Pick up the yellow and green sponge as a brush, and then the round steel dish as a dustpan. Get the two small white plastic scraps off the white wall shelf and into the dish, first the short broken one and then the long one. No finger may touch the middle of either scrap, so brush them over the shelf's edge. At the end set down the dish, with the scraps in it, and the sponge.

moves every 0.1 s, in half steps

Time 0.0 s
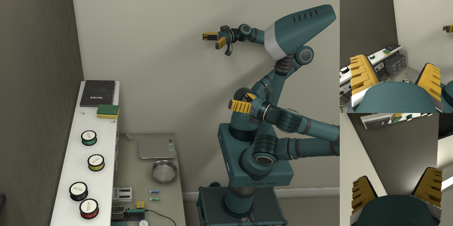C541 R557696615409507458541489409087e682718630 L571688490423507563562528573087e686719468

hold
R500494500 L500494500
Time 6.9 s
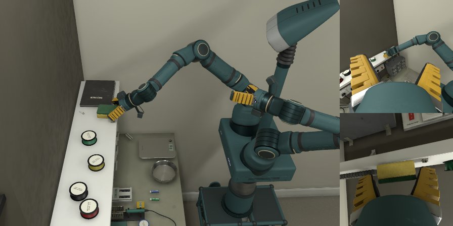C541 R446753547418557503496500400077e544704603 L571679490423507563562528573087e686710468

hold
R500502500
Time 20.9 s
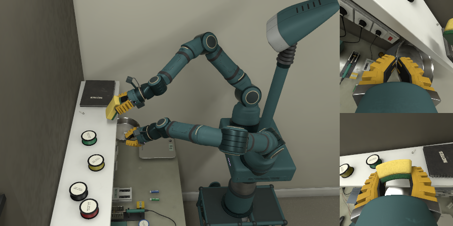C541 R454738536413544480480505598049e552695607 L468770516418556516485452586001e566709458

R476498513493482525500 L499498502
R478498513493482525500 L500498513502502501500
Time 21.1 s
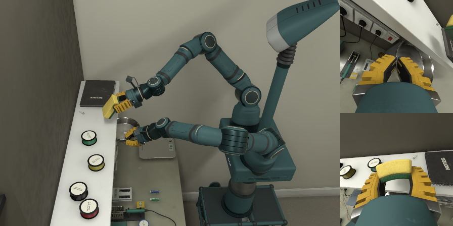C541 R451737538410533472472505596049e551696610 L468770516418556516485452586001e566709458

R478498515493482525500 L497498526
R474498514493482525500 L495498545502504501500
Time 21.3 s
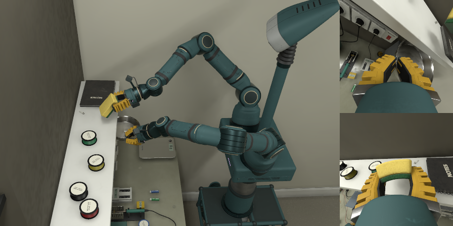C541 R450737539410527467467505594049e549699614 L467770518419556517485452586001e565709459

R469498514494480523500 L492498557500504500500
R457500514496478516500 L491498561500506500500
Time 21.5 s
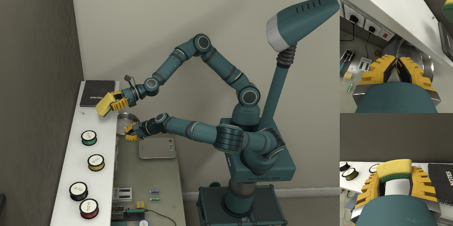C541 R445737541411517458458503591049e546704619 L466770526419556518487452587001e562710461

R445500516502476507500 L494498559502506501500
R440506513508478494500 L496498547
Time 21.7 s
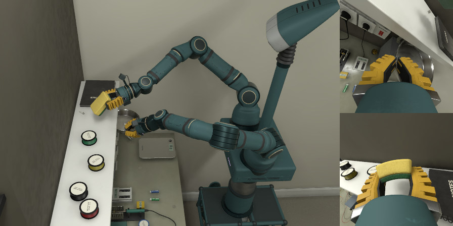C541 R439738542414517451451502587049e543709621 L466770532420556520489452587001e559711464

R440508506512480485500 L496498535502502501500
R444506503514482479500 L498498518502502501500
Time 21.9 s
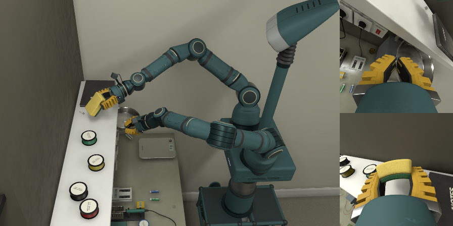C541 R434739543418523447446501584049e541710617 L465770535420556521489452587001e557712466

R446504504514486479500
R447500504514486479500
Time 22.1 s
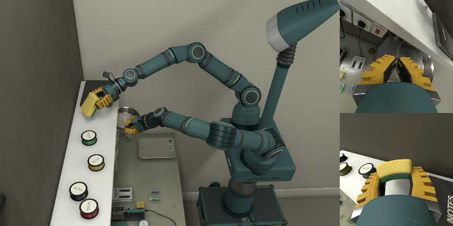C541 R427739543425534444441502580049e540709608 L465770535420556521489452587001e557712467

R452502504514486479500 L502498501
R461502503512488483500
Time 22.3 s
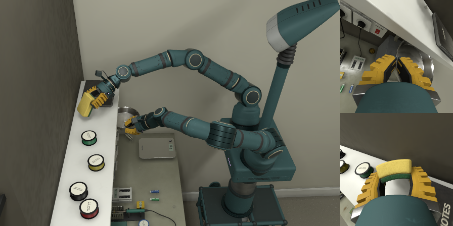C541 R422740544431542442437502577049e537712599 L465770536420556521489452587001e557712467

R468504501511492487500
R476502502507494492500
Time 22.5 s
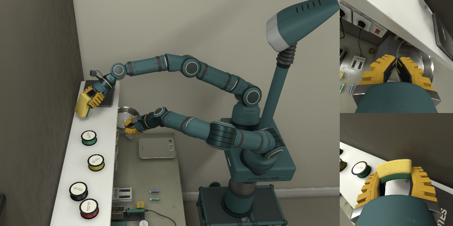C541 R419740544433546441435502576049e534719593 L465770536420556521489452587001e557712467

R485500501505496493500
R493500502
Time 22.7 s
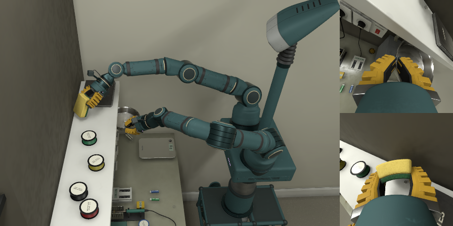C541 R417740544436550441433503575049e531725590 L465770535420556521489452587001e557712467

hold
hold
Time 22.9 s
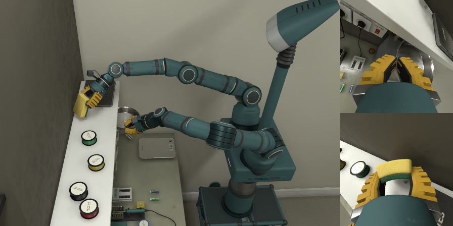C541 R417740544436550441434503575049e531726590 L465770535420556521489452587001e557712467

hold
hold
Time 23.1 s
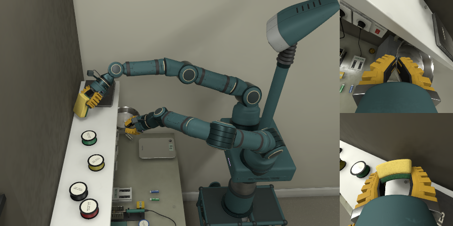C541 R417740544436550441434503575049e531726590 L465770535420556521489452587001e557712467

R498512499
R497524501
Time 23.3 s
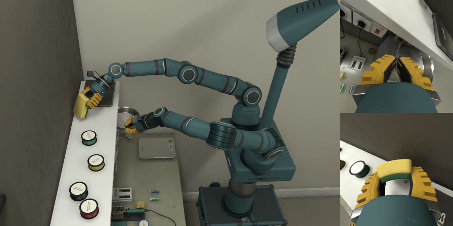C541 R417741544436550441434503575049e531726590 L465770535420556521489452587001e557712467

R498526506
R498520512499500502500
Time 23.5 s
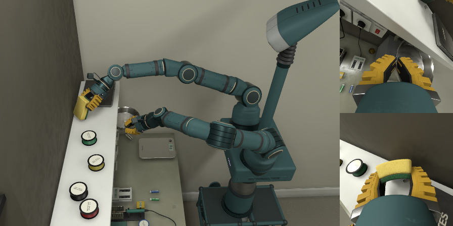C541 R417744544436550441434503575049e531726591 L465770535420556521489452587001e557712467

R503510522499502502500
R510502527500506500500
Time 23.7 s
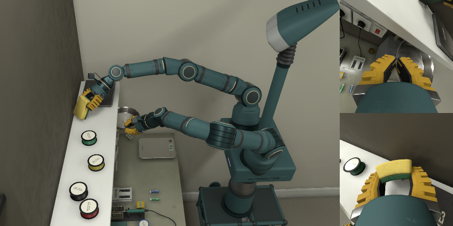C541 R417745547435549442434502575049e531724593 L465770535420556521489452587001e557712467

R519500524500514500500
R526500516501524498500
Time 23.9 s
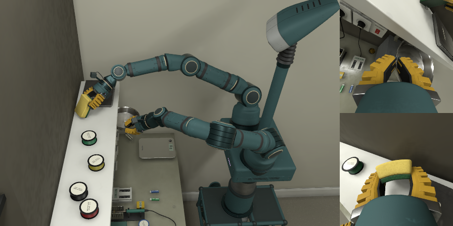C541 R419745550432549446439503579049e534719596 L465770536420556521489452587001e557712467

R531500507501530496500
R532500499503534497500
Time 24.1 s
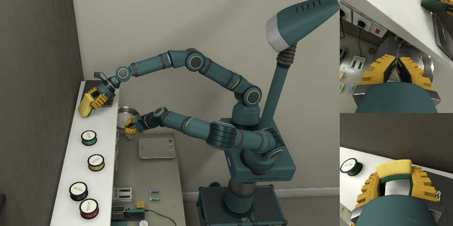C541 R423745550426550454449503586049e538711595 L465770536420556521489452587001e557712467

R532500499503536497500
R532498499502538494500
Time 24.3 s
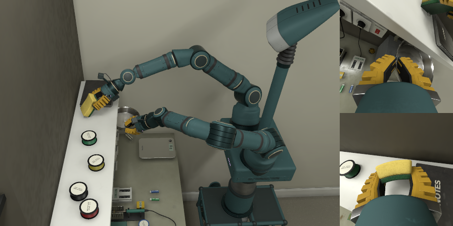C541 R426746550422551465461503592049e543705590 L465770536420556521489452587001e557712467

R533498497502538494500
R534498495502534494500
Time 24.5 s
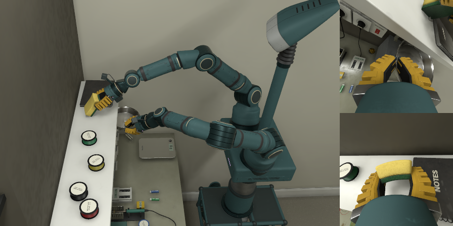C541 R429745550419552473471503596049e548700581 L465770536420556521489452587001e557712467

R531496496502528494500
R530496498501522496500
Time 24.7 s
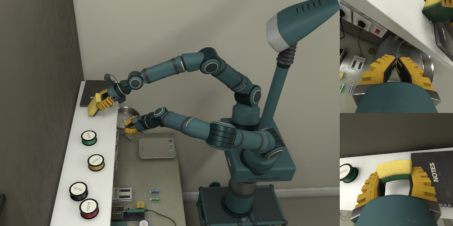C541 R432745550418554482481503598049e553698573 L465770535420556521489452587001e557712467

R530498498503514499500
R529500497
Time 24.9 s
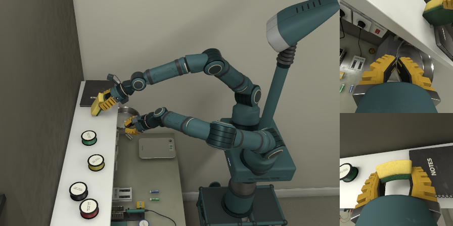C541 R436745550417554487487503599049e557697569 L465770535420556521489452587001e557712467

R519500500501502498500
R506500500
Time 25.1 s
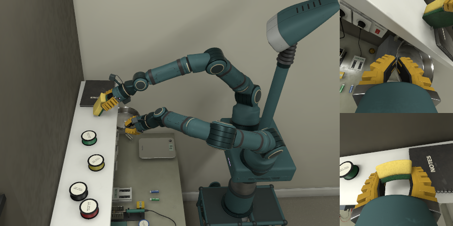C541 R438745550417555487487503599049e559696568 L465770535420556521489452587001e557712467

hold
hold
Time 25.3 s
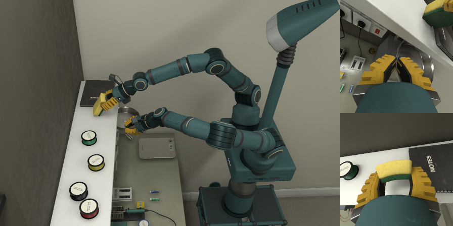C541 R438745550417555488487503599049e559696568 L465770536420556521489452587001e557712467

R509500499500502500500
R519500500500506500500
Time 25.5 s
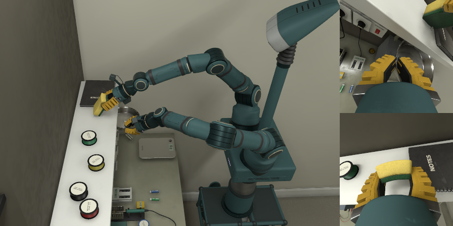C541 R439745550417555488488503599049e559695567 L465770535420556521489452587001e557712467

R530500500500510500500
R536500500500512500500
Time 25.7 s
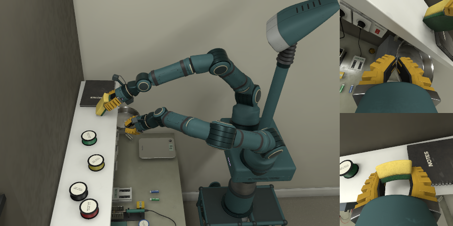C541 R441745550417555491491503600049e562694565 L465770536420556521489452587001e557712467

R538500501500512500500
R539500503500508500500
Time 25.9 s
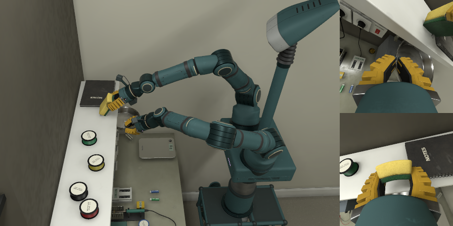C541 R445745550417555494495503600049e566693561 L465770535420556521489452587001e557712467

R539500503501506503500
R537500503500504506500
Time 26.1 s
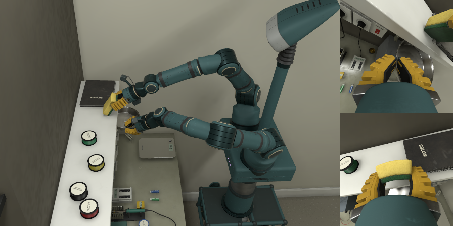C541 R450745550416554496498503600049e570691560 L465770536420556521489452587001e557712467

R533502501500502506500
R528500504500500506500
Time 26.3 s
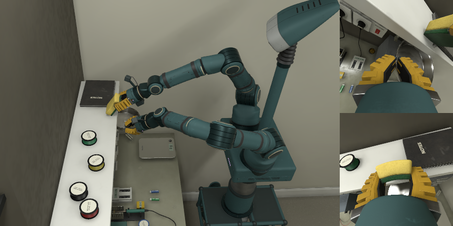C541 R454745550414551496498503600049e573690559 L465770535420556521489452587001e557712467

R525500507501500504500
R525500507501500504500
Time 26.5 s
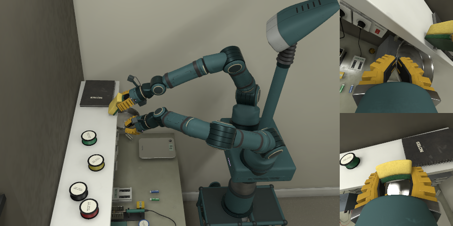C541 R456745551413550496498503600049e576688560 L465770536420556521489452587001e557712467

R525498507
R523496506
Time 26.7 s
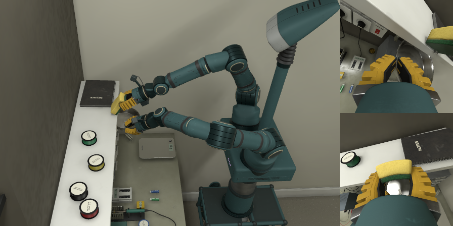C541 R458745552413549496498503600049e578686560 L465770535420556521489452587001e557712467

R514488503
R506478500
